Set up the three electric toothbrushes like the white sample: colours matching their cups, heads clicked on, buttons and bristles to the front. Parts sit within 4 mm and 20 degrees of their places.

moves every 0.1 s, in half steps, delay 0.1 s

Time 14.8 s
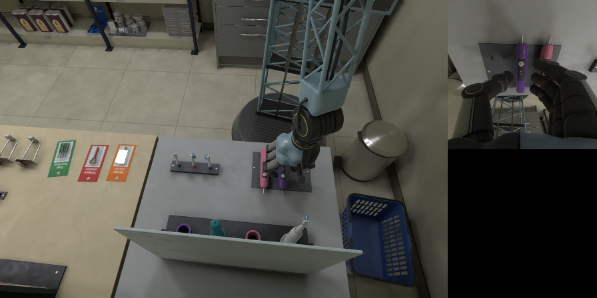C559 R548683344494599510401493511036t500469675i530529678m500528678r470528678e547505376

hold
R499508498
R501518497
R501530497499500498500
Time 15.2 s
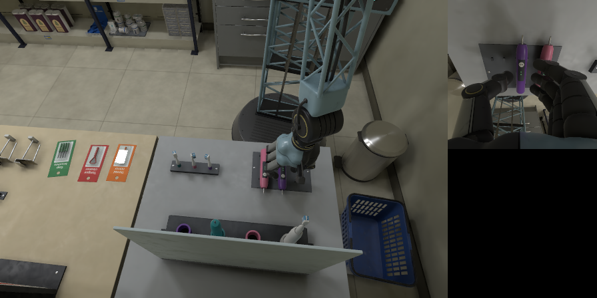C559 R548684344494599510401493511036t500469675i530529678m500528678r470528678e547506376

R501534497
R499536498
R501534497
R502528499
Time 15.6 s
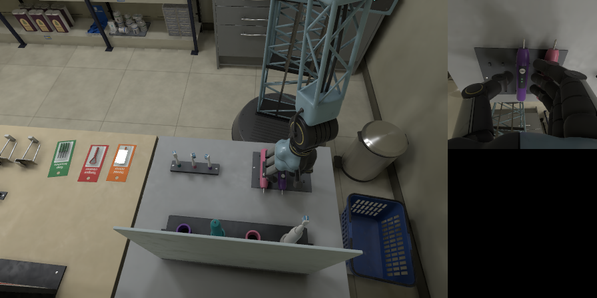C559 R548691343495599510401494511036t500469675i530529678m500528678r470528678e546511373

R500518500t500501500i500499500m500499500r500499500
R499510503t500504500i500496500m500495500r500496500
hold
R500502500t500504500i500496500m500495500r500496500
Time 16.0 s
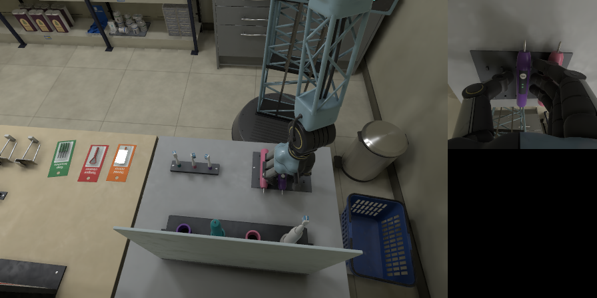C559 R548694343495599509401494511031t500471675i530527678m500526678r470526678e547515371

Rt500504500i500496500m500495500r500496500
Rt500504500i500496500m500499500r500496500
Rt500504500i500496500m500501500r500501500
Rt500501500i500499500m500498500r500499500
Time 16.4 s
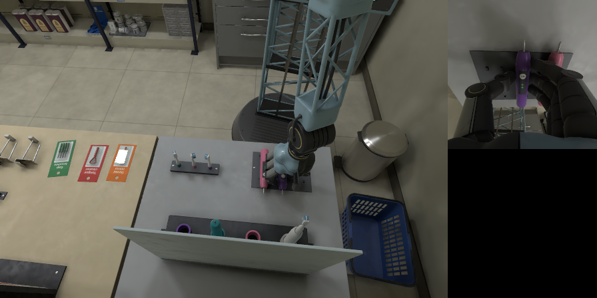C559 R548694343495599509401494511024t500475675i530523678m500523678r470523678e547515371

Rt500510496i500495498m500493498r500494498
Rt500519492i500490496m500487496r500488496
R500494500498500501500t500523490i500487496m500486495r500486496
R500482500496500500500t500521491i500488496
